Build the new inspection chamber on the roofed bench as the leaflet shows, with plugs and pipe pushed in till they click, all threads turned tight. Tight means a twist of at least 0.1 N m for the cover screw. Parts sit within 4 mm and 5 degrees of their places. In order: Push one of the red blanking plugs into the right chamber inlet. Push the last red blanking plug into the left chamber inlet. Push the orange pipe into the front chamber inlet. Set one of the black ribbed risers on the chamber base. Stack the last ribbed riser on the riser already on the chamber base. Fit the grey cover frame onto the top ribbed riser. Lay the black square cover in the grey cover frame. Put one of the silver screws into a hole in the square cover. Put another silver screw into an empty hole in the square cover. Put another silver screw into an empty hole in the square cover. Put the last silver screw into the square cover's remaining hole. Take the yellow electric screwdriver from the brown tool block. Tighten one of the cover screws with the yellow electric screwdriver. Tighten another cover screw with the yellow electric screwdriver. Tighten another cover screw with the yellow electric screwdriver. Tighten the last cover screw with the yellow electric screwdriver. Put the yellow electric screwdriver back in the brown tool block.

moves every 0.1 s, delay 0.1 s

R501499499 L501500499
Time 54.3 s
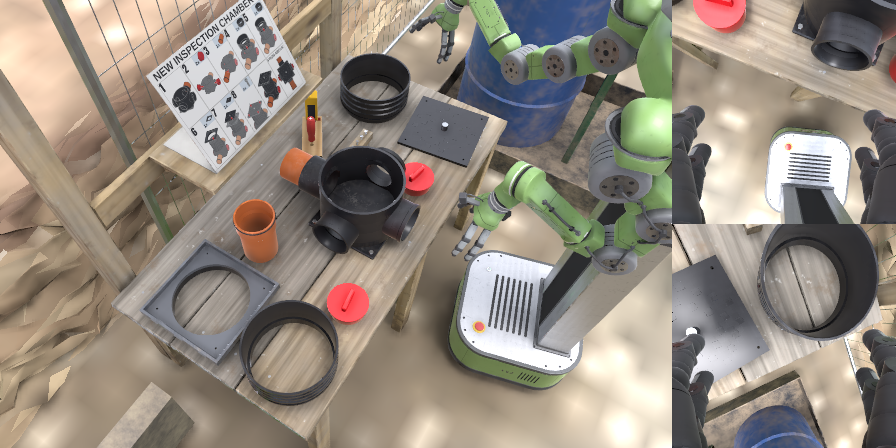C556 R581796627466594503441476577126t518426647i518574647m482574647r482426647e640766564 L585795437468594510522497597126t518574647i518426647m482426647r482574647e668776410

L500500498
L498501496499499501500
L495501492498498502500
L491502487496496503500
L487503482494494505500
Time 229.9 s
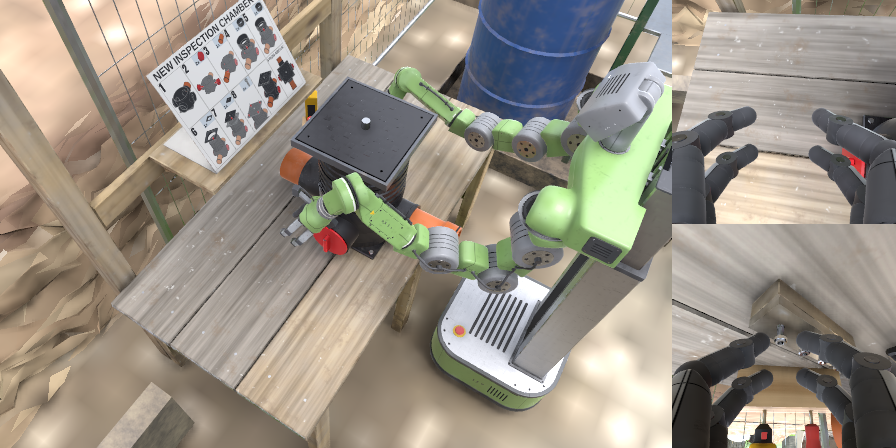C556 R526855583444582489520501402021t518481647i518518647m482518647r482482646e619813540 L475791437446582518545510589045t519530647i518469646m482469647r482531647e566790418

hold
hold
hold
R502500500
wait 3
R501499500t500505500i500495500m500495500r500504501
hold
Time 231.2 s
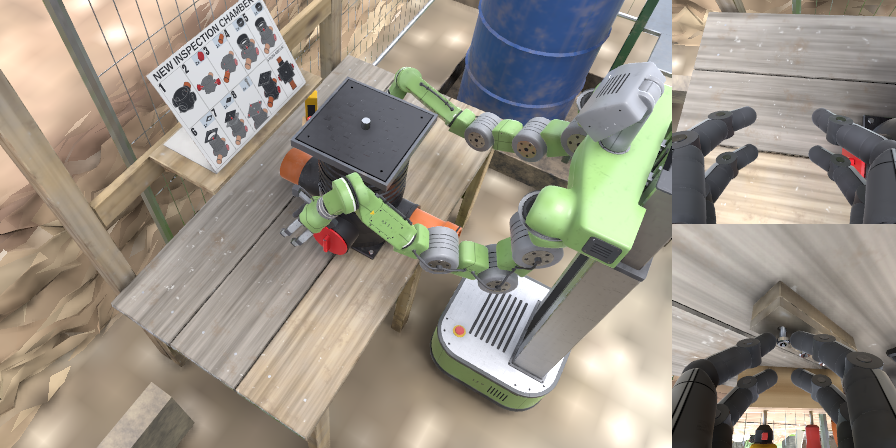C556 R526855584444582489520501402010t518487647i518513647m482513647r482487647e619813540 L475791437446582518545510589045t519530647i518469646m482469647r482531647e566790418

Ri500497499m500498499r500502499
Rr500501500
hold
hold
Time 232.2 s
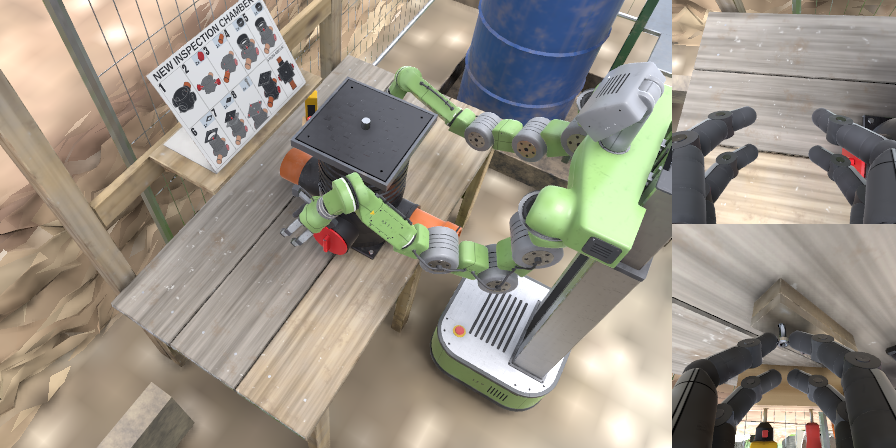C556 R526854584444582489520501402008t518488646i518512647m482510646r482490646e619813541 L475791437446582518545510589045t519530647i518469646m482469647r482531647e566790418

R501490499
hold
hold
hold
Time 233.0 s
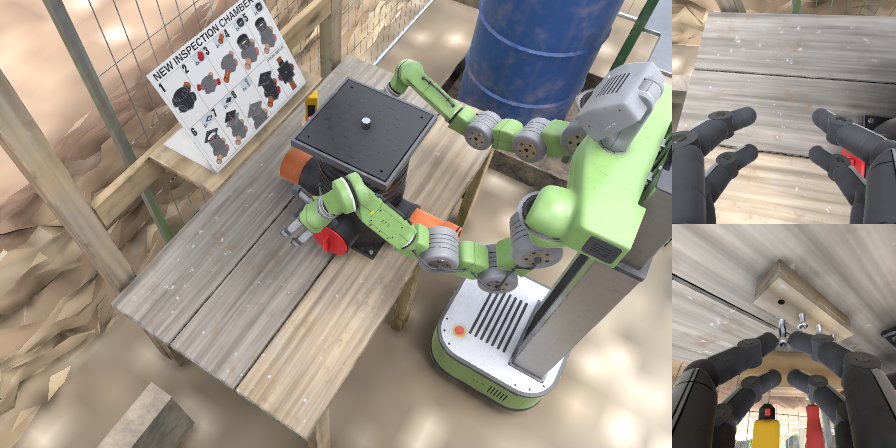C556 R526846584443582491517501402008t518488646i518512647m482510646r482490646e619811540 L475791437446582518545510589045t519530647i518469646m482469647r482531647e566790418

R500446495499509500500
R500443495499509499500
R501442495499509499500e487478502 Le499499501
R501442495499509499500e488475503
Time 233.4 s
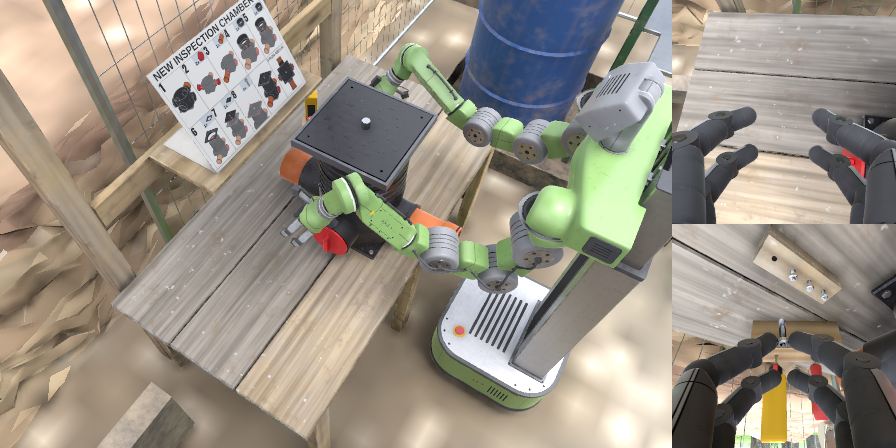C556 R526825582443582497506500400008t518488646i518512647m482510646r482490646e616806540 L475791437446582518545510589045t519530647i518469646m482469647r482531647e566790418

R500442495499509500500e488472502
R500441495500509500500
R501443496500510499500
R501442495499510499500
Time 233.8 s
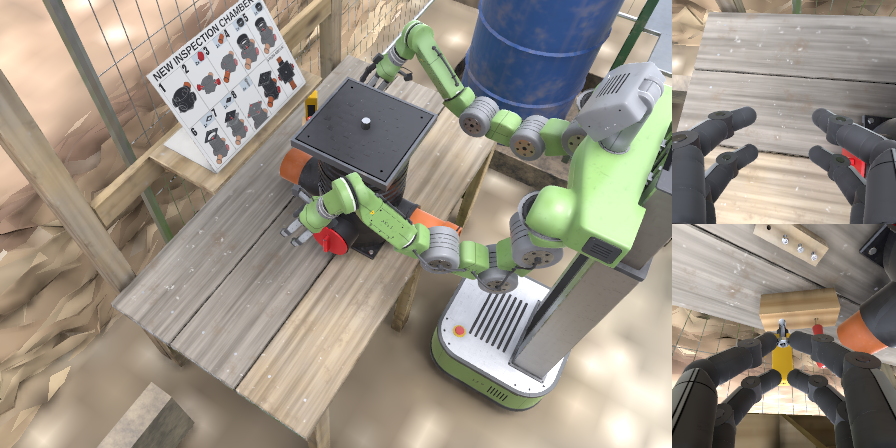C556 R525801580443582504492499400008t518488646i518512647m482510646r482490646e611795540 L475791437446582518545510589045t519530647i518469646m482469647r482531647e567790418

R500442495499510500500
R501442495500509500500
R501442495500509500500
R500442493499510500500
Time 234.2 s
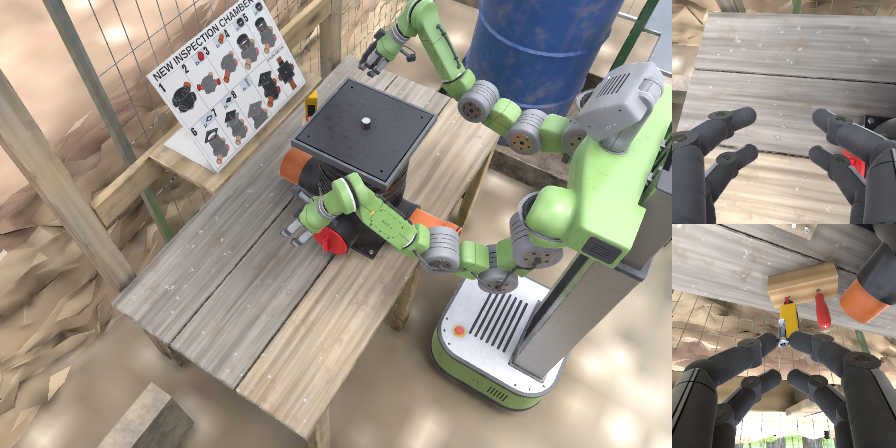C556 R525777579445583511478498402008t518488646i518512647m482510646r482490646e607777540 L475791437446582518545510589045t519530647i518469646m482469647r482531647e567790418

R498445488499511500500
R495447480500511500500
R490456469500511499500
R485465459500512500500e485468470 Le499501501
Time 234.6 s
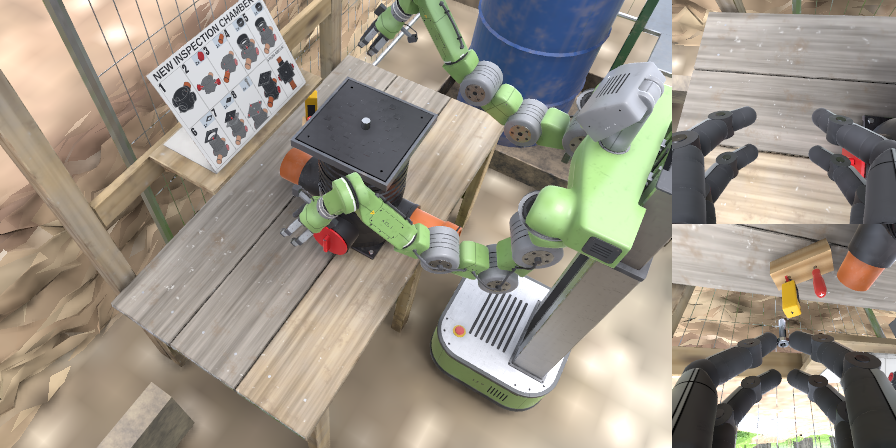C556 R524754574448583518464497407008t518488646i518512647m482510646r482490646e604757535 L475791437446582518545510589045t519530647i518469646m482469647r482531647e567790418

R482477451500511500500
R481487449500510500500
R481494450500509500500
R483498455499508500500
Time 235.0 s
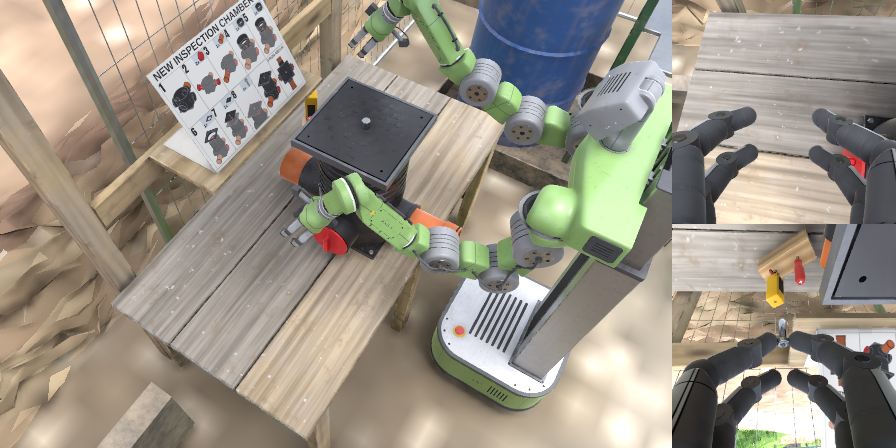C556 R516744555452584526449498414008t518488646i518512647m482510646r482490646e598746521 L475791437446582518545510589045t519530647i518469646m482469647r482531647e567790418

R488507465499506500500
R492517477500504501500
R497522489500502501500
R500519497
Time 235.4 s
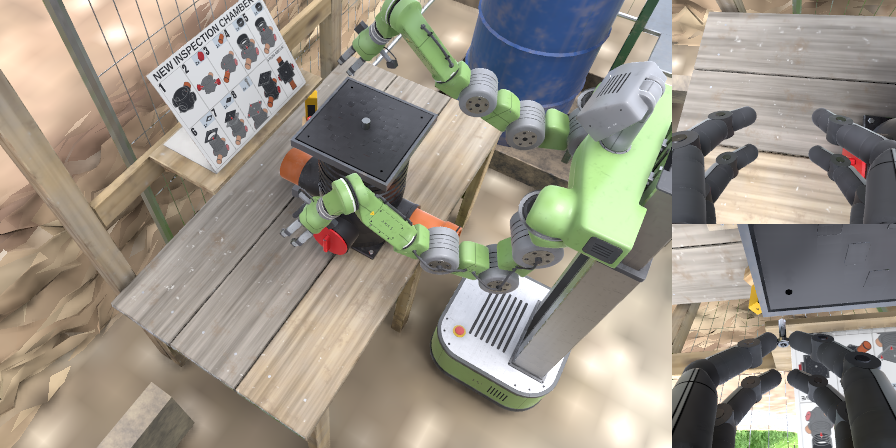C556 R510747540454584530441497419008t518488646i518512647m482510646r482490646e595746510 L475791437446582518545510589045t519530647i518469646m482469647r482531647e567790418

R502511500e496513501 Le499501500
Re496505501
hold
hold
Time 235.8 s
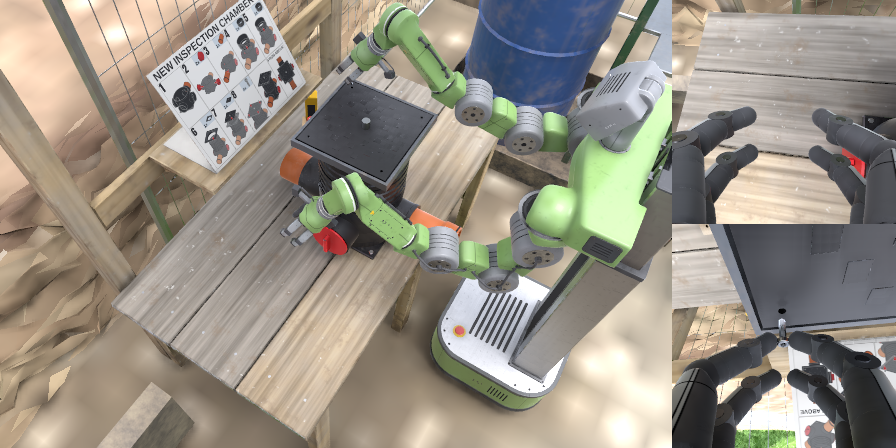C556 R509752539454584530441497419008t518488646i518512647m482510646r482490646e594752510 L475791437446582518545510589045t519530647i518469646m482469647r482531647e567790418

hold
hold
R503500501
R503500501
R503500501
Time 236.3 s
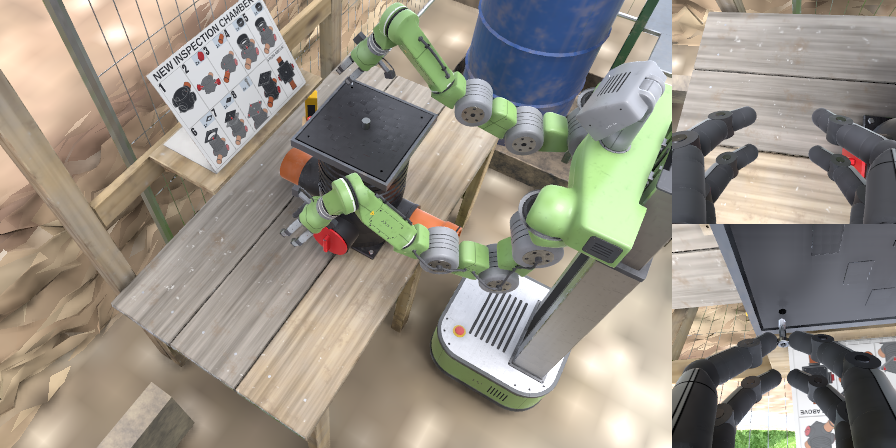C556 R510752539454584530441497419008t518488646i518512647m482510646r482490646e594752510 L475791437446582518545510589045t519530647i518469646m482469647r482531647e567790418

hold
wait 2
R501502499
R501506498499500500500
R502507498
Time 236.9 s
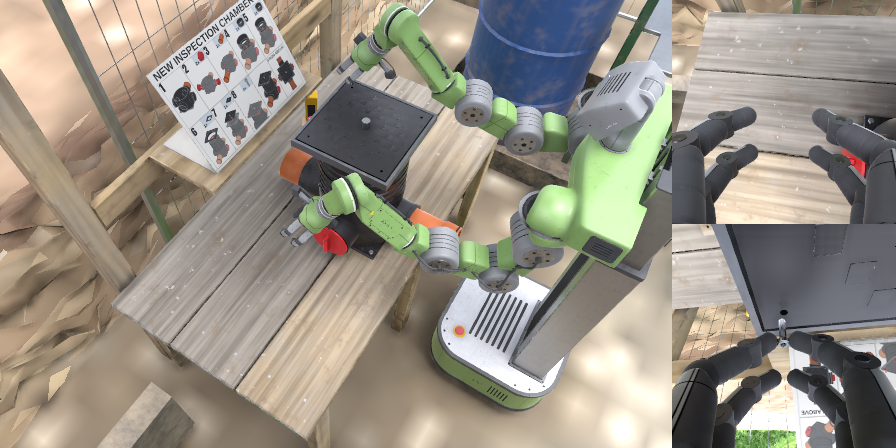C556 R510753539454584530441497419008t518488646i518512647m482510646r482490646e594753510 L475791437446582518545510589045t519530647i518469646m482469647r482531647e567790418

R502505500
R502503500
hold
hold
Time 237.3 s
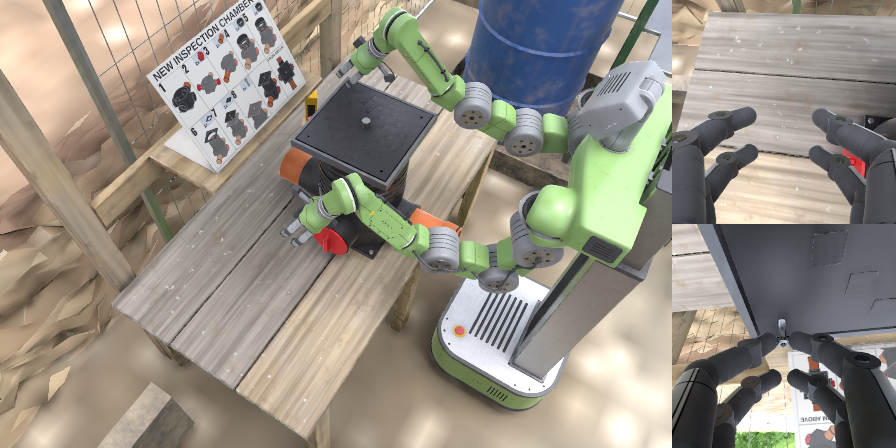C556 R510755539454584530441496419008t518488646i518512647m482510646r482490646e594755510 L475791437446582518545510589045t519530647i518469646m482469647r482531647e567790418

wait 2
R502501501
R502502501501500501500
R502502500
R502502499t500501500i500498499
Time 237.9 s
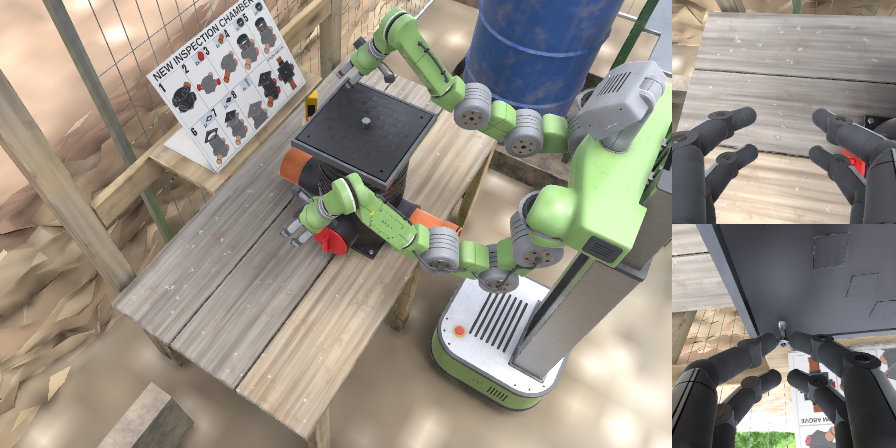C556 R510756539454584530441496419008t518488646i518512647m482510646r482490646e594756510 L475791437446582518545510589045t519530647i518469646m482469647r482531647e567790418

R502501500500500501500i500499500
Rt500499500i500501500m500501500r500499500
Rt500499500i500502500m500502500r500498500
Rt500498500i500502500m500503500r500497500
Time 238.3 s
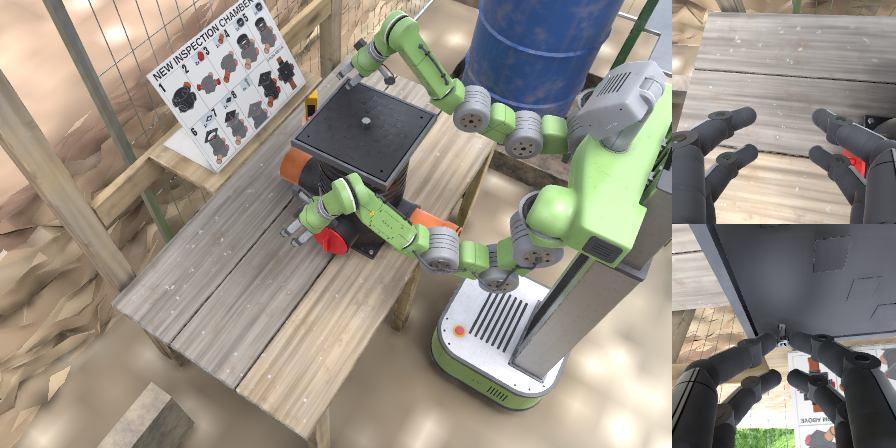C556 R510756539453583530441496419009t518487647i518512647m482510646r482490646e594758510 L475791437446582518545510589045t519530647i518469646m482469647r482531647e567790418

Rt500497500i500503500m500503500r500497500
Rt500498500i500503500m500504500r500496500
Rm500503501
R502499500t500498500i500503500m500504501r500496500
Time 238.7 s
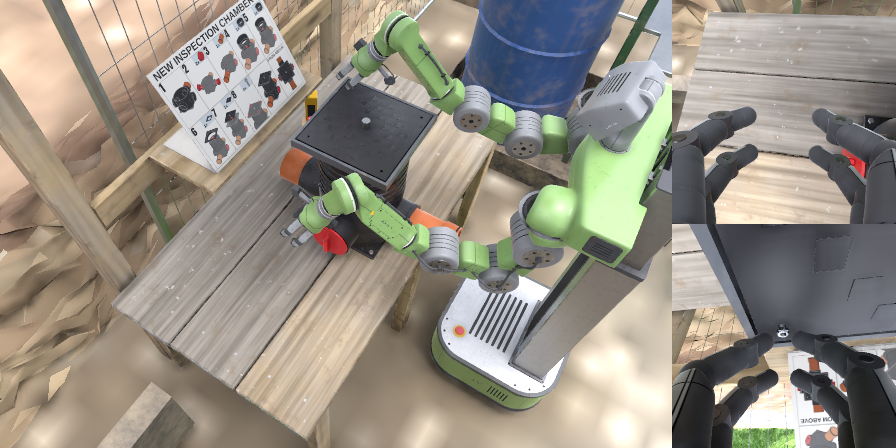C556 R510756539453583530441496419015t518484647i518515647m482513646r482486646e594758510 L475791437446582518545510589045t519530647i518469646m482469647r482531647e567790418

R503494500t500497500m500504501
R504489499i500502500r500497500
R507487497
R509487495
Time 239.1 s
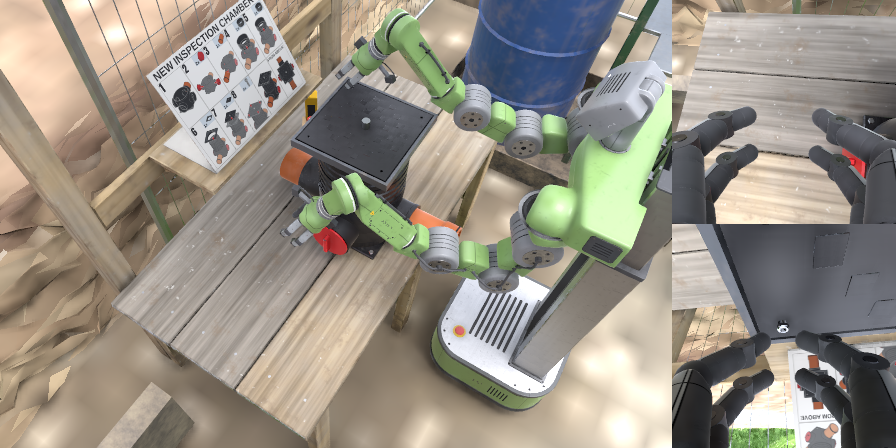C556 R510754539453583530441496419020t518482647i518518647m482518647r482483646e594756509 L475791437446582518545510589045t519530647i518469646m482469647r482531647e567790418

R510489495
R509491496
R506495498
hold
